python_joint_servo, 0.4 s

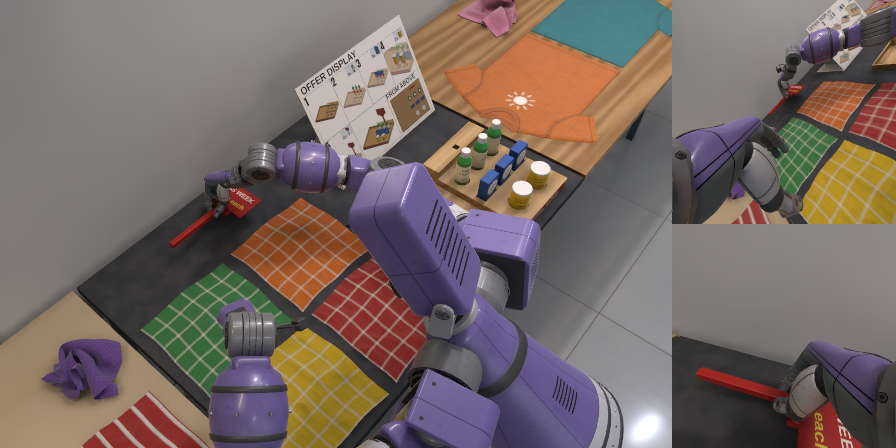R joints 117 32 -66 61 60 -60 56, 768 -189 68, 15 39 -91, 94 -35 1, 1, tips 15 35 124, 16 58 125, 6 45 62, -10 43 56. L joints 140 64 -65 121 102 -84 24, 441 166 224, 0 0 -100, -78 63 0, 62, tips 15 -8 124, 24 -85 125, 6 -86 126, -10 -40 66. Torso joints 272. Base. Camera 30 623 1256, 28 -57 -77, -91 -41 -3
right.servo_j([2.034, 0.567, -1.160, 1.069, 1.052, -1.051, 0.982])
right.gripper.move(0.001)
right.move_thumb(0.015, 0.035, 0.124)
right.move_index(0.016, 0.058, 0.125)
right.move_middle(0.006, 0.045, 0.062)
right.move_ring(-0.010, 0.043, 0.056)
left.servo_j([2.446, 1.113, -1.126, 2.120, 1.779, -1.470, 0.420])
left.gripper.move(0.062)
left.move_thumb(0.015, -0.008, 0.124)
left.move_index(0.024, -0.085, 0.125)
left.move_middle(0.006, -0.086, 0.126)
left.move_ring(-0.010, -0.040, 0.066)
torso.move(0.272)
base.move(0.000, 0.000, 0.000)

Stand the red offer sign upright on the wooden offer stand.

right.servo_j([2.051, 0.670, -1.154, 1.287, 1.025, -1.129, 1.012])
right.gripper.move(0.000)
right.move_thumb(0.019, 0.048, 0.120)
right.move_index(0.019, 0.044, 0.120)
right.move_ring(-0.010, 0.043, 0.055)
left.gripper.move(0.063)
